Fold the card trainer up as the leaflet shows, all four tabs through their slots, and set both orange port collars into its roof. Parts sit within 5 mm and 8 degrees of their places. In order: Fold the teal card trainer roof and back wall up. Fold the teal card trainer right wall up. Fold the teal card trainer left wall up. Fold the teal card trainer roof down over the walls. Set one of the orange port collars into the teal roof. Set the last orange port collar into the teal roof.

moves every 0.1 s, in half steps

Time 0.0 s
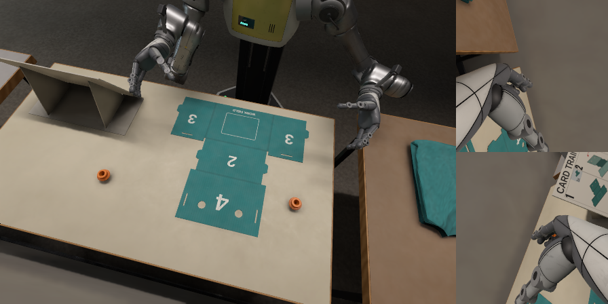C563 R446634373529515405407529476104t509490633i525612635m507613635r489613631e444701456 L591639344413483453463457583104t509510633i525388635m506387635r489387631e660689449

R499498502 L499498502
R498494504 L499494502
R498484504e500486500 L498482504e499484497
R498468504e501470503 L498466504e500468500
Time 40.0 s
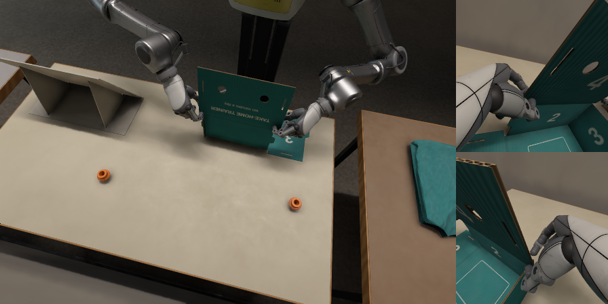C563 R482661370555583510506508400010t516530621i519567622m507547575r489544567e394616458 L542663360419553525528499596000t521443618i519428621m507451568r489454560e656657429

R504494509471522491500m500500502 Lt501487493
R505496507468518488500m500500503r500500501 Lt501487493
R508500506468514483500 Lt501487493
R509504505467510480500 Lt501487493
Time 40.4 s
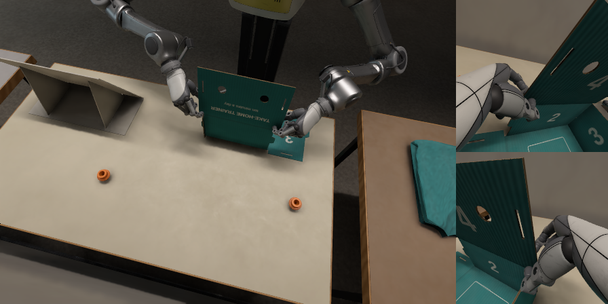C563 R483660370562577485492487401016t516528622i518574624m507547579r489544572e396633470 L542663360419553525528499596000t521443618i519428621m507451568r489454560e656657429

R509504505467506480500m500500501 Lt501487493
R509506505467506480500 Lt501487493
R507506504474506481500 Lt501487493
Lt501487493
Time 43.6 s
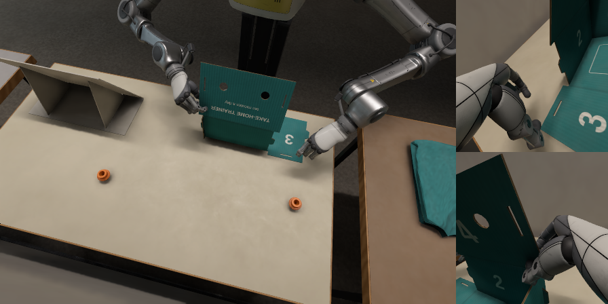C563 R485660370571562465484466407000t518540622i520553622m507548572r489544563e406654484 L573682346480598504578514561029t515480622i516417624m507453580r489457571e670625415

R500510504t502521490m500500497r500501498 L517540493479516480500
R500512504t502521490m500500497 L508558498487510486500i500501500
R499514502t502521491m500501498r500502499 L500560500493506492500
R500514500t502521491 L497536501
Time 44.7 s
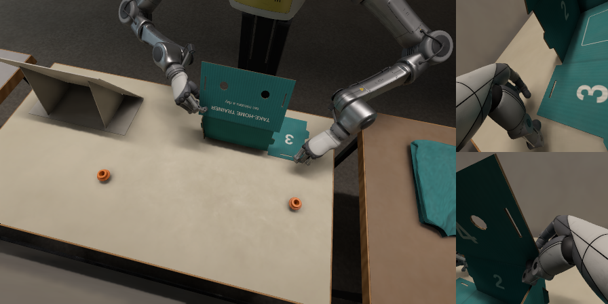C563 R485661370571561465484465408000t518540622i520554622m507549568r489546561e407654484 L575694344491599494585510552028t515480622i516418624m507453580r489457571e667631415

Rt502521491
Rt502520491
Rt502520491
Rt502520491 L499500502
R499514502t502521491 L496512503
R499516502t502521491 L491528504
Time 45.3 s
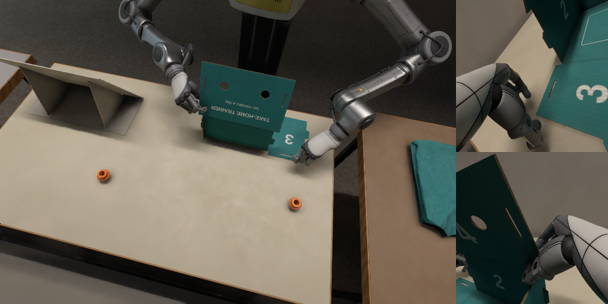C563 R485661370571561465485465408000t518540622i520554622m507549568r489546561e407654484 L575696344491599494585510552028t515480622i516418624m507453580r489457571e667632415

Rt502520491 L489530503
Rt502520491 L489522503
Rt502520491 L486512504
Rt502520491 L481506506
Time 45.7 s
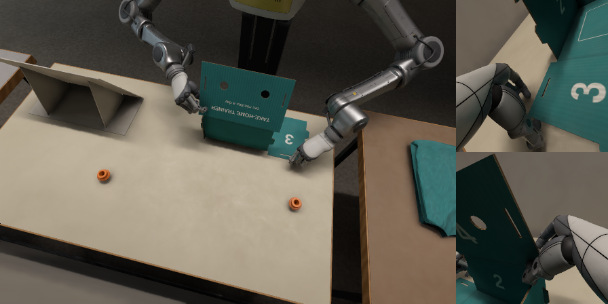C563 R485661370571561465485465408000t518540622i520554622m507549568r489546561e407654484 L572700345491599494585511552028t515480622i516418624m507453580r489457571e664636415

Rt502520491 L479500505
Rt502520491 L478500507
R500516500t502520491 L481494506
Rt502520491 L487484507t501494500
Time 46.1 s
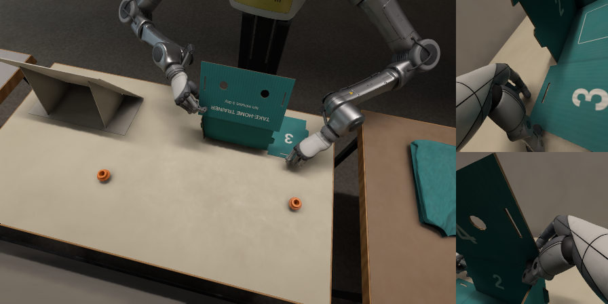C563 R485661370571561465485465408000t518540621i520554622m507549568r489546561e407654484 L570699345492599494585510551036t513488623i516418624m507453580r489457571e663638414

Rt502520491 L491474504501500503500t501491500
Rt502520491 L491466504t502489499
Rt502520491 L487460502505498503500t502488499
Rt502520491 L486456501511498506500t502486498
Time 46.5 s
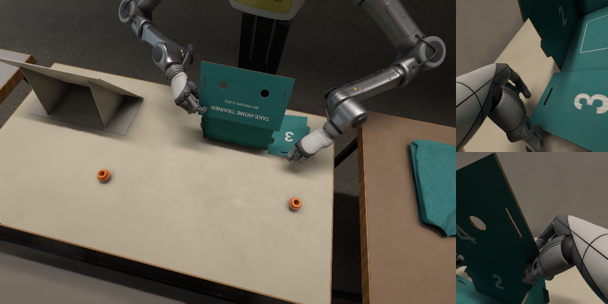C563 R485661370571561465485465408000t518540621i520554622m507549568r489546561e407654484 L569693346491599497585510552035t513487623i516418624m507453580r489457571e664635413

Rt502520491 L482452500519496510500t503485498
Rt502520492 L478450499526494514500t503484497
Rt502520491 L473450499530494516500t503483497
Rt502520491 L470452502532494517500t503483497
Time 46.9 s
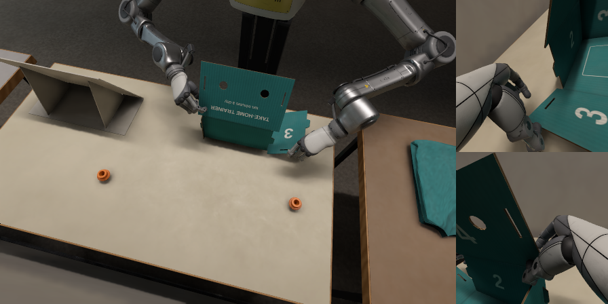C563 R485661370571561465484465408000t518540621i520554622m507549568r489546561e407654484 L565683346482597514583508555031t514483622i516418624m507453580r489457571e664627407

Rt502520491 L467458503531492519500t503483498
Rt502520492 L467464503531492519500
Rt502520492 L466470504531492519500t502487499
Rt502520491 L464474504531492519500
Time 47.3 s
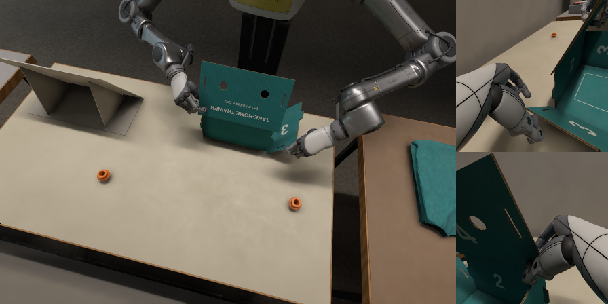C563 R485661370571561465484465408000t518540621i520554622m507549568r489546561e407654485 L559676348469589533579505561019t516471620i516418624m507453580r489457571e662625403

Rt502520491 L469476504530492520500t501495500
Rt502520491 L474478502528492520500t500500501
Rt502520491 L476484503528492520500t499503501
Rt502520491 L477486501528492520500t499505501
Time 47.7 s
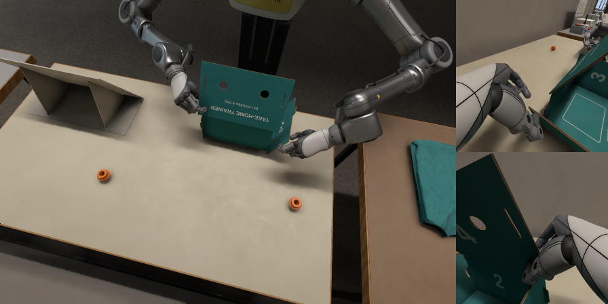C563 R485661370571561465484465408000t518540621i520554622m507549568r489546561e407654485 L553671348455575548575503566019t516471621i516418624m507453580r489457571e659628401

Rt502520491 L478492504528492520500t499506501
Rt502520491 L478494504528492520500t499506501
Rt502520491 L473496508518494514500t499505501
Rt502520491 L468498513t499504500
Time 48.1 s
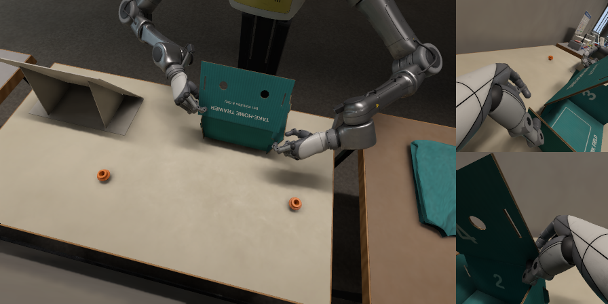C563 R485661370571561465484465408000t518540621i520554622m507549568r489546561e407654485 L548670349445562556572500570026t515478622i516418624m507453580r489457571e656633401

Rt502520491 L466498516502500501500t499503500
Rt502520491 L467500514t500502500
Rt502520492 L472502514t500501500
Rt502520491 L475502514
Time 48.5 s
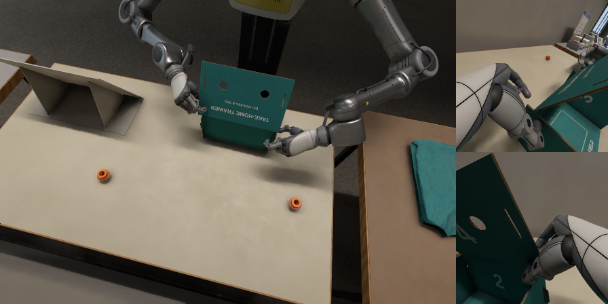C563 R485661370571561465484465408000t518540621i520554622m507549568r489546561e407654485 L542670352445561557572500569029t514481622i516418624m507453580r489457571e653635400

Rt502520491 L476502510
Rt502520491 L478502507e491500491
Rt502520491 L486500504t500499500
Rt502520492 Lt501495500
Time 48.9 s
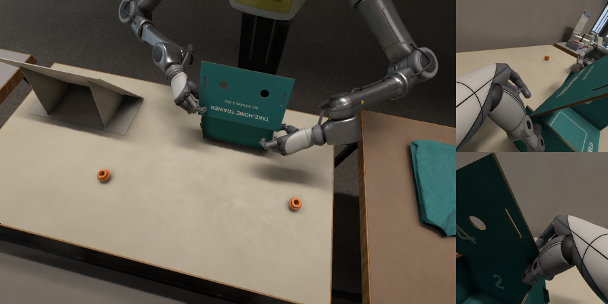C563 R485661370571561465484465408000t518540621i520554622m507549568r489546561e407654485 L538670353445561557572500569034t514486622i516418624m507453580r489457571e652635398

Rt502520492 Lt501493500
Rt502520492 Lt501492501
Rt502516494i503485491 L496500503t501491501
R504510502t501506498i501494497 L520486488496502498500t502490500
R504506502t500499500i500500501 L544470473495508497500t502489500
R503504499i500501500 L538456466489518494500t501496500
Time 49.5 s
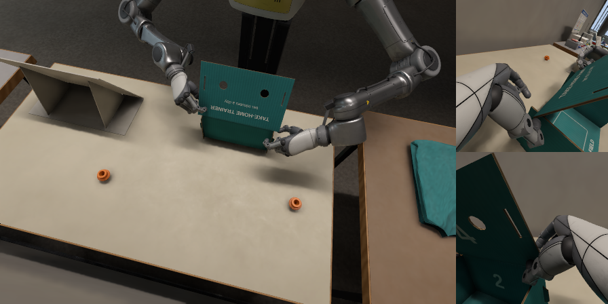C563 R485661370571561465484465408000t518540621i520555622m507549568r489546561e407654485 L541668352447563557573500568026t515478622i516418624m507453580r489457571e653633398

Rt500499500 L512450468487526491500t500502500
R501496503t500499500i500501499 L495448470485530490500t499504500
R495494504t500498500i500502500 L489448474483530489500
R470496509t499493500i499509500m500499503r500499503e478476511 L484448480482530491500
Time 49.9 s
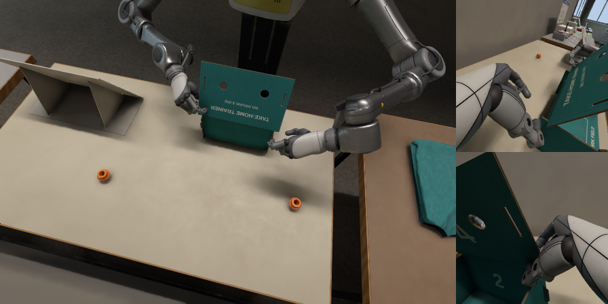C563 R485661370571562465484466407000t518538621i520556622m507549568r489546561e406654484 L544659345461570559584501554027t515479622i516418624m507453580r489457571e647626389

R443500513501502498500t498490500i498514501m500499506r500499505e464458524 L476450490484532492500
R444512511512506495500t498488501i498515501m500499506r500499506e467460519 L459454510483532493500
R466524504524510493500t498488501i498513501m500500507r500499506 L442458528481532497500
R488532498531512489500t498488503i498512500m499500506r500499505 L434460539482532500500
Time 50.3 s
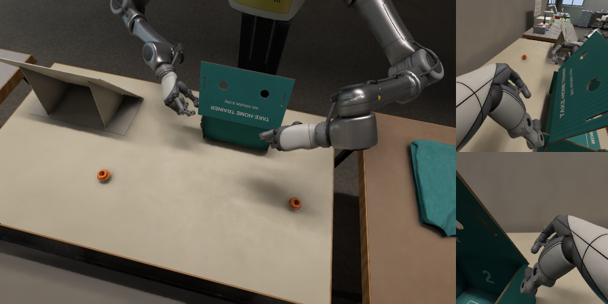C563 R476664371572562468480474405020t515525622i518574623m507548575r489545567e401647488 L537649345480580556595502531028t515480622i516418624m507453580r489457571e637622380

R496534495533514488500t499493502m499499505r500499504 L434460539484532500500
R500536496535516489500t499497500i499504500r500499502 L433460541484532500500
R499534497535516489500t500501498 L432462543482532500500
R499534497533514488500 L432462543482530500500
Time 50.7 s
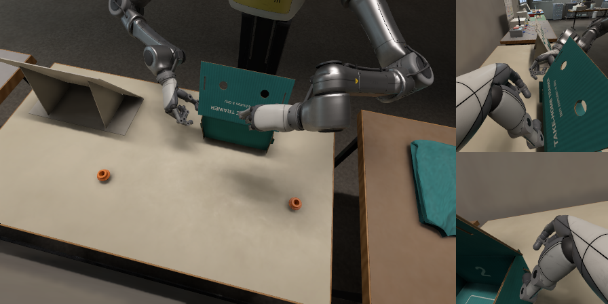C563 R475670370574563475470496405030t514518623i516582623m506547580r489544571e401647484 L525642352491586551599504510028t515480622i516418624m507453580r489457571e625619372

R502538496531512489500t500502499 L432460543483530502500
R508552493522508493500t500501500 L434460544483532502500
R515564492513504498500 L434460542482532500500
R519548490504502500500 L434462542482530500500
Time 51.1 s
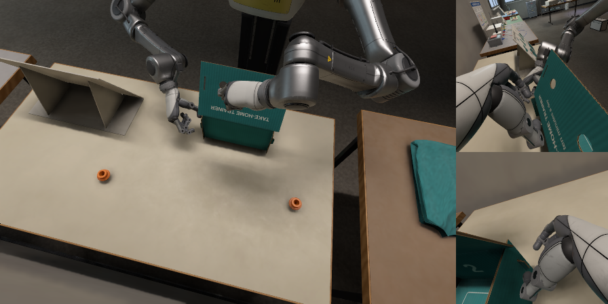C563 R476680369576562481464517408028t515520622i516582623m506547580r489543571e403649480 L511635360501592540599505487028t515480622i516418624m507453580r489457571e610615366

R517520489 L434462542484530500500
R512502486 L435460545484532500500e421464483
R506498485 L442464546484530500500
R505498491 L468484560488520501500
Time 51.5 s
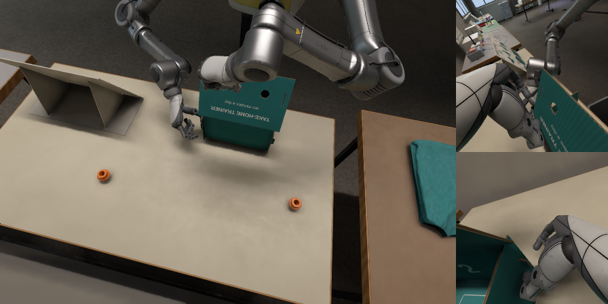C563 R479685366576562481463518409028t515520622i516582623m506547580r489543571e406652477 L496627369510596526593501463028t515480622i516418624m507453580r489457571e594608363

R506498497 L502512578
L522532582
R507496499 L527542578
L521554570
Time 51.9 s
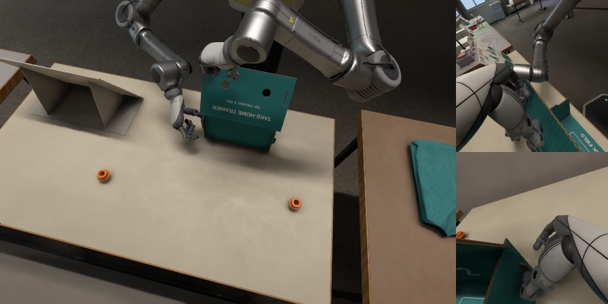C563 R480685365576562481463517409028t515520622i516582623m506547580r489543571e407652476 L498632384511597523591500459028t515480622i516419624m507453580r489457571e596613364

L517562566
R502500501 L515570558
L514574550
L513576543i500499500
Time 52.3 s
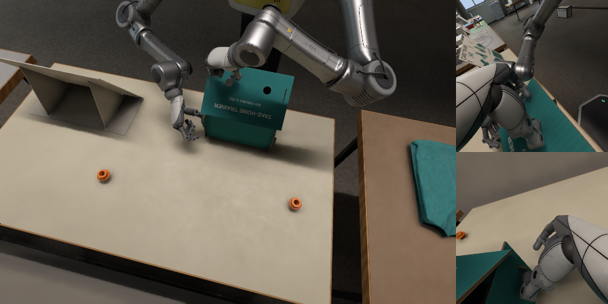C563 R480685365576562481463517409028t515520622i516582623m506547580r489543571e407653476 L500646396511597524591500460027t515480622i517419623m507453580r489457571e601623367

L511574535
L507572524
L505566516
L504554509
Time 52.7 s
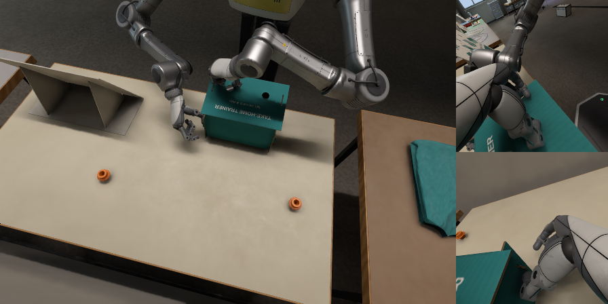C563 R480685365576562481463517409028t515520622i516582623m506547580r489543571e407653476 L502659401511596524591500460028t515480622i517419623m507453580r489457571e603632372

Rt500500499 L503540506
L503524504i500499501
Lt500501500
hold
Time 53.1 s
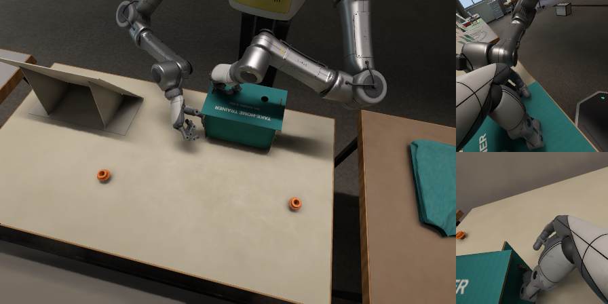C563 R480685365576562481463517409028t515520622i516582623m506547580r489543571e407653476 L502665402510597524591500460028t515480621i517418623m507453580r489457571e604635373

L502508501500500500500
Rt500500501 Lt500500501
hold
R500496500 Lt500500502i499499502
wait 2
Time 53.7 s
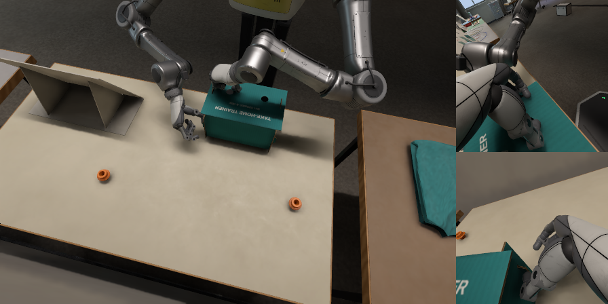C563 R480685365576562481463517409028t515519622i516582623m506547580r489543571e407652476 L502665402510597523591500460028t515480622i517419623m507453580r489457571e604635373

hold
R460486508501500503500t500498501i500502501e468464508 L510466498t500502502i499497502
R417474510502500508500t499495504i500506505e444432516 L519426490498498499500t499506505i499493505
R398466500505502516500t498489508i500509508e440412502 L530410469495494502500t498510507i500491507
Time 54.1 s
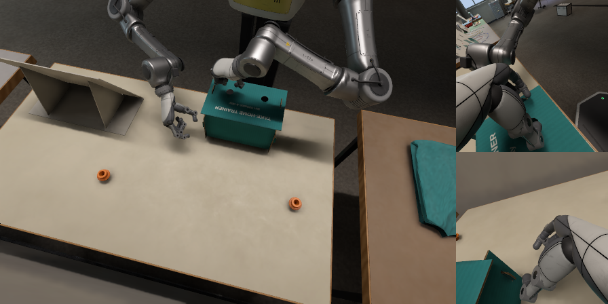C563 R469682366574565481462517409034t514516625i516586627m506547580r489543571e401646478 L504656400510597522592500460035t514484626i516413627m507453580r489457571e605631371

R406466484509502525500t497488509i500509509 L544424447490488502500t497510508i500491508
R419468468513502532500t499495506 L556452425486484501500i501496505
R430474458515502535500t500499502 L560476412483482502500t499502503i500498503
R433476455514502537500t500499501 L559488407483482502500
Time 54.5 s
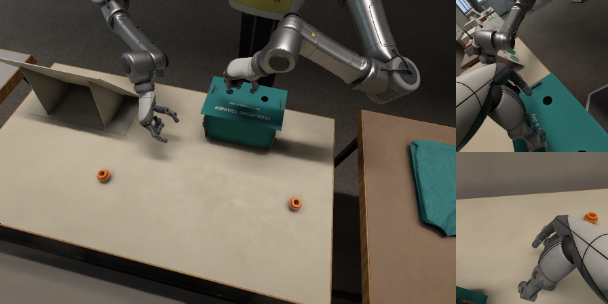C563 R453677360560579486458516411046t512508633i516594634m506547580r489543571e394630471 L513648386507599515595498470046t512492633i516407634m507453580r489457571e617621371

R435476456513502539500t500500499 L556492408483482502500
R434476458513502539500t500501500 L554492411481480501500
R435476456514502537500t500501500 L556492412481480501500
R435476456514504537500 L557494410481480501500
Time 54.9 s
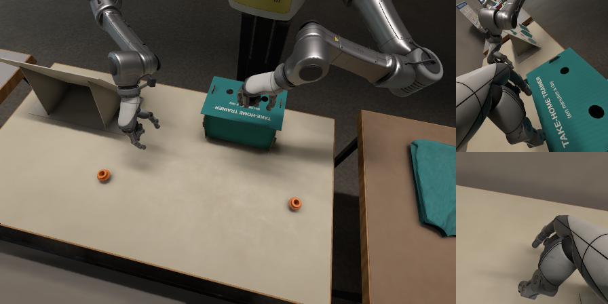C563 R436673350535594495452513413045t512508633i516593634m506547580r489543571e394620459 L526646364504600502599497485046t512492633i516406635m507453580r489457571e630617374

R438478455514504537500 L557498410481482501500
R437480457513502539500 L557506410481482501500
R437480457513502539500e526464434 L555514409481480501500
R435480456513502539500 L554520411481480501500
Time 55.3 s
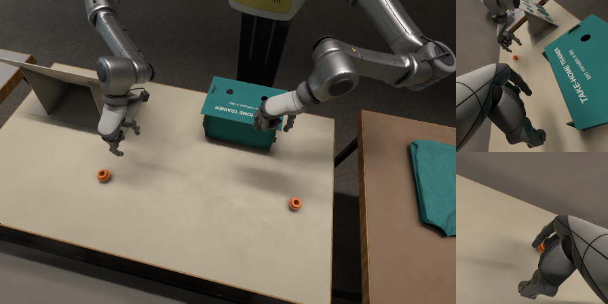C563 R422669341509600504448508415045t512508633i516593634m506547580r489543571e398612447 L538648344503599490600497500046t512492633i516406635m507453580r489457571e640615379

R436480454512502536500 L552526415481482501500
R436480454512504536500 L552530415481482501500
R435482456513504539500 L551530414481482501500
R435486456513502539500 L552530415481480501500
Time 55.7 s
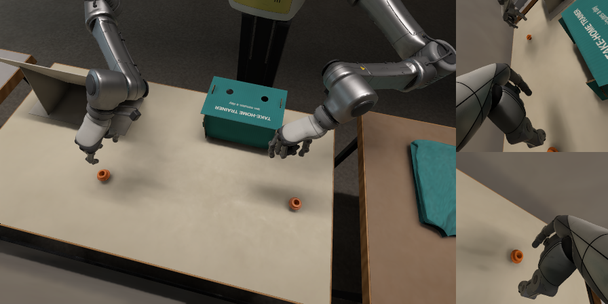C563 R409666333487598513445504417045t512508633i516593634m506547580r489543571e405607435 L547654328504598480599498511046t512492633i516406635m507453580r489457571e645617383

R437492457512502538500 L552532415478480502500
R444520461511502535500 L550536415480482503500
R452552467509500530500 L547544421481482501500
R471572482504500518500e555540461 L538562434484486500500
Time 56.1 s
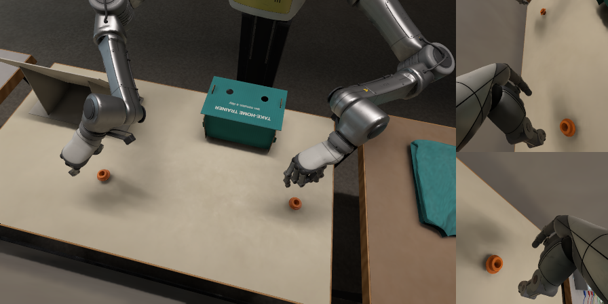C563 R395671324464590523443498418045t512508633i516593634m506547580r489543571e417608423 L559663307507594467597502526046t512492633i516406635m507453580r489457571e647621386

R490568497 L528580452488490501500
R500544504 L513580475493494501500
L503568495
L495540504
